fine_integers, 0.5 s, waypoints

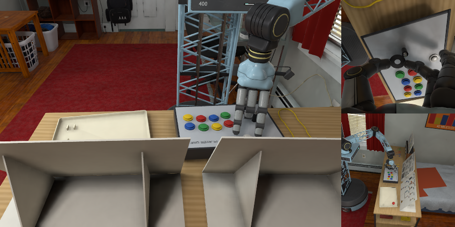R 663 67 75, 0 0 -100, 98 -20 0, 30, tips 0 -29 158, 30 109 168, 0 24 161, -30 110 169. Camera 1319 -152 537, -81 -3 -59, -4 100 0
66257,6678,7542,-24353,-19844,-37,3039,0,-2942,15821,3034,10895,16817,0,2427,16055,-3034,10997,16853

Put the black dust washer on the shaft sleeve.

66416,6863,9914,-22644,-21788,-53,1583,0,-2674,15689,3034,10071,17366,0,1939,15879,-3034,10082,17320
